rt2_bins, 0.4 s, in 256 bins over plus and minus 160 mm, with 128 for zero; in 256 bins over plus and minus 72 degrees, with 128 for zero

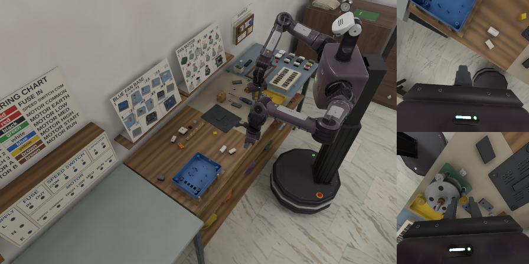R 454 -112 142, 0 0 -100, 95 32 0, 29. L 512 375 237, 20 6 -98, -7 -99 -8, 0. Base. Camera 562 1321 1440, 14 -64 -76, -99 -14 -6

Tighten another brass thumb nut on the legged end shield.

0 128 129 128 128 128 212 188 128 128 128 128 128 128 255 128 128 128
